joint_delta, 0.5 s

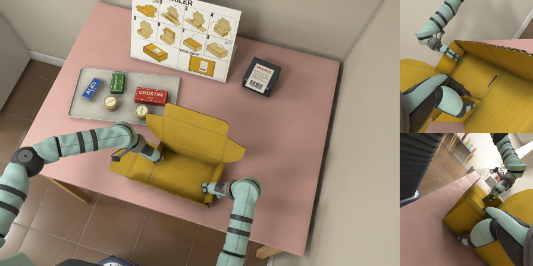R joints 54 33 -14 60 113 -112 -41, 580 -217 794, 0 4 -100, -3 100 4, 22, tips 13 33 104, 18 68 105, 3 69 105. L joints 87 35 -84 63 131 -51 -47, 608 31 812, 14 0 -99, -4 100 0, 0, tips 14 -32 103, 17 -41 104, 4 -42 104. Torso joints 196. Base. Camera 297 -293 2080, 35 16 -93, 41 -91 0

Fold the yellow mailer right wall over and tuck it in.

R498489506472494511471488t501511496i499496500m500504500 L499496501491503497498500t506470482i498519489m500513492 B500500500
